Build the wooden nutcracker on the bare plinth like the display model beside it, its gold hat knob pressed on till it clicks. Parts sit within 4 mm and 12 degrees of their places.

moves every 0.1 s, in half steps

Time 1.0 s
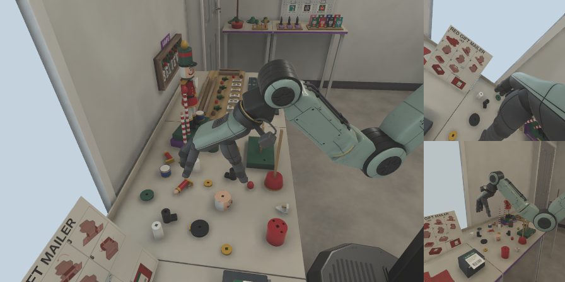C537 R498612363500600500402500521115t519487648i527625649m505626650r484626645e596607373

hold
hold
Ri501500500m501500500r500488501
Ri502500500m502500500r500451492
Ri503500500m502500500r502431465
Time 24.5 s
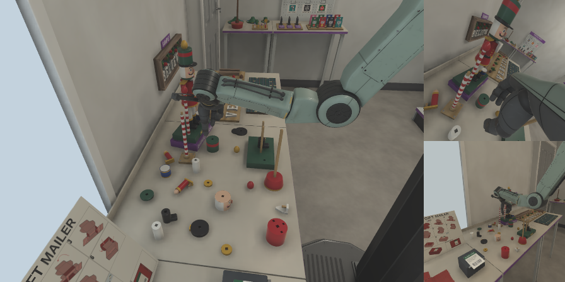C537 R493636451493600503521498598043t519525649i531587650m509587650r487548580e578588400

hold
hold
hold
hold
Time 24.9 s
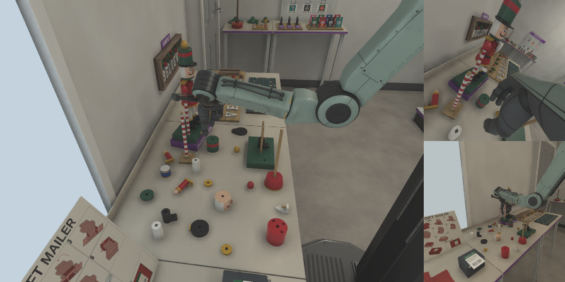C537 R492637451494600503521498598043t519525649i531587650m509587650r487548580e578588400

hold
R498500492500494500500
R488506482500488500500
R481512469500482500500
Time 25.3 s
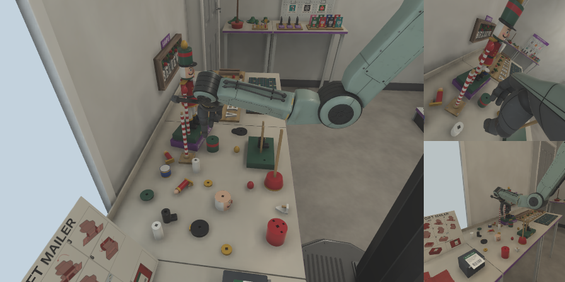C537 R491638448493600503515498599043t519525649i531587650m509587650r487548580e579588400

R477516458501474502500
R472518449499468503500
R471522443498464501500
R470524441498462501500
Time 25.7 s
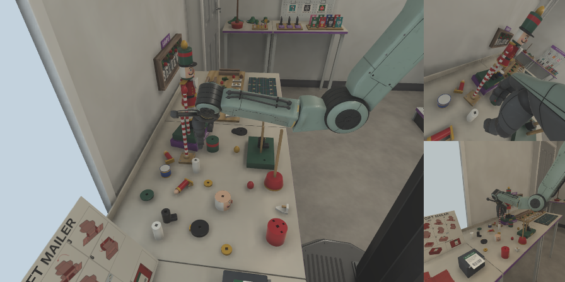C537 R485642437493600501490499599043t519525649i531587650m509587650r487548580e581590396

R467526440498464501500
R467528440500464500500
R469530439500462500500
R470530437498462501500
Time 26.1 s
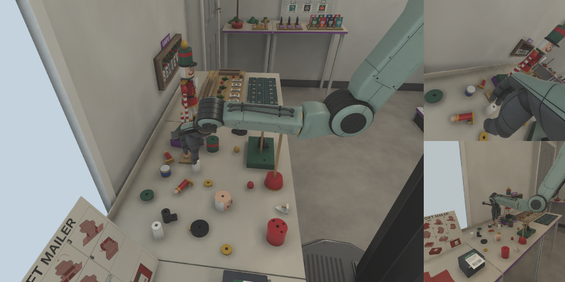C537 R477648423493600498462499593043t519525649i531587650m509587650r487548580e583590393

R471528438498464501500
R469528439500464500500
R470530441500462500500
R471530443500462500500
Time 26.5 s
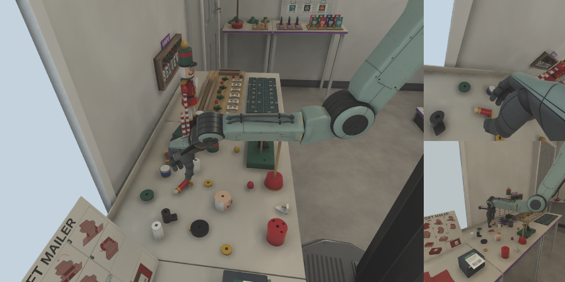C537 R471655410495600497438499578043t519525649i531587650m509587650r487548580e582590391

R472528445500464500500
R472526445500464500500
R473524446500462500500
R476524452500462500500
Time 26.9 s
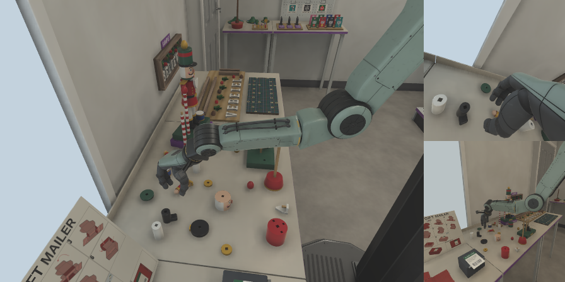C537 R465661398497600497418499557043t519525649i531587650m509587650r487548580e579589389

R478524455502464499500
R479520457502464499500
R481518460502464499500
R485516469502464499500
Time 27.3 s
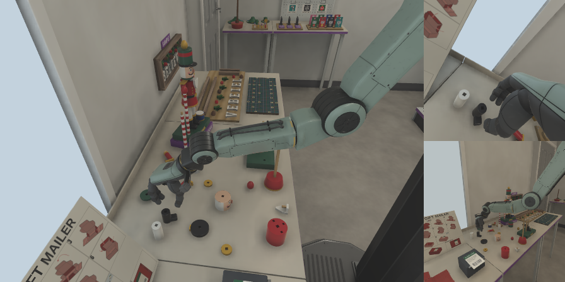C537 R460666388499600498405500533043t519525649i531587650m509587650r487548580e574586388

R487512475502464499500
R491510484500466500500
R494506489501472502500
R497504495501480502500
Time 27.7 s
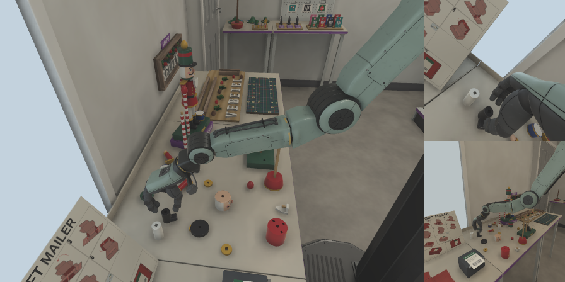C537 R458668385499600500400499509043t519525649i531587650m509587650r487548580e571585389

R499502498500486500500
hold
hold
R500500500500500500500
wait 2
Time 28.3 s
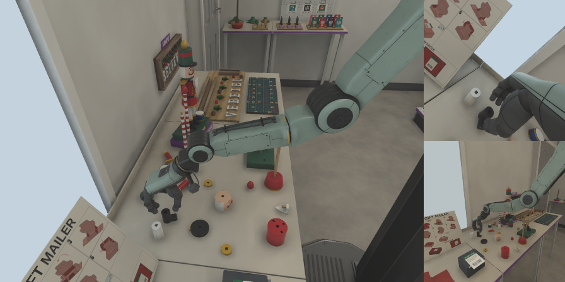C537 R458668385500600500400500505043t519525649i531587650m509587650r487548580e571584390

R500502500
R499506503
R499510503499502498500
R498510501
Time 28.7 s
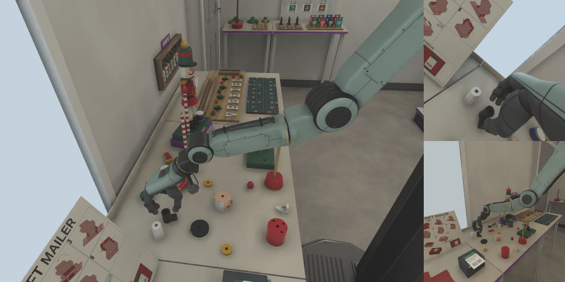C537 R458670385500600500400500506043t519525649i531587650m509587650r487548580e570584390

R498510501
R498510501
R500510500
R500510500
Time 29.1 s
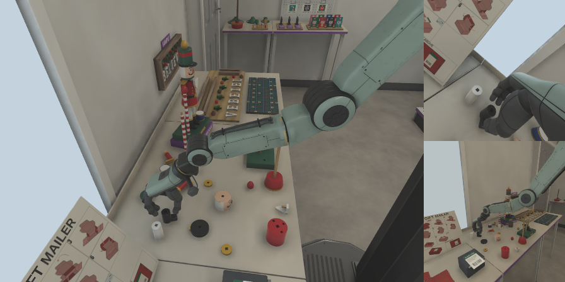C537 R458672385500600500400500506043t519525649i531587650m509587650r487548580e568583390

R500512500
R500512500
R500510500
R500508500
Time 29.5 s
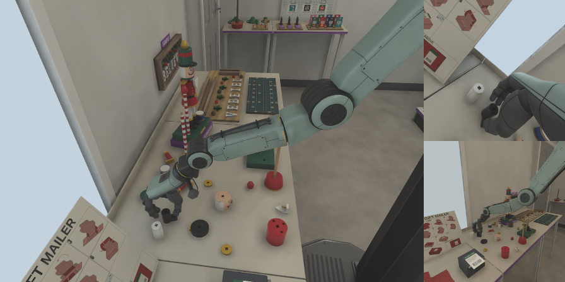C537 R458674385500600500400500506043t519525649i531587650m509587650r487548580e567582390

hold
hold
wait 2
Rt500503500i500496500m499497500
Rt500506500i500494500m499495500
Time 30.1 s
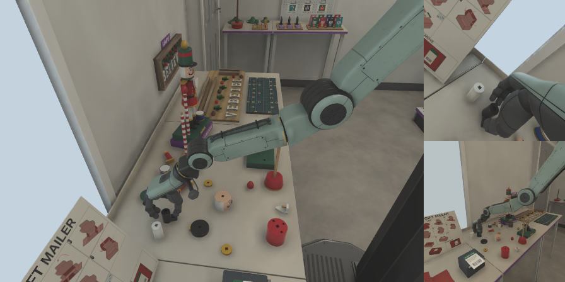C537 R458675385500600500400500506042t519525649i531586650m508586650r487548580e566582390

Ri500494500
Rt500505500i500494500m500495500
Rt500504500i500494500m500495500
Rt500504500i500494500m500495500
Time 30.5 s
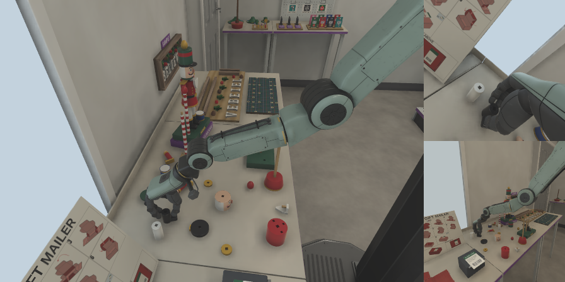C537 R458675385500600500400500506028t520532649i531578650m508580650r487548580e566582390

Rt500505500i500494500m500495500
Rt500505500i500494500m500495500
Rt500500499i500499499m500495500
Rt500504499i499497499m500499500
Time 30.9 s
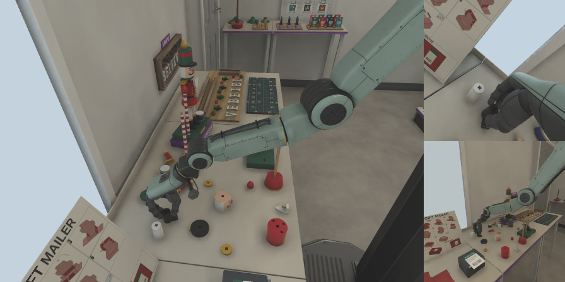C537 R458675385500600500400500506022t519533649i531574651m508575650r487548580e566582390

Rt501511497i499494498m500498498r500500498
Rt501515497i499492498m500497498r500500496
R500496500m500496498
R500486500t502513497m500495498r500500496
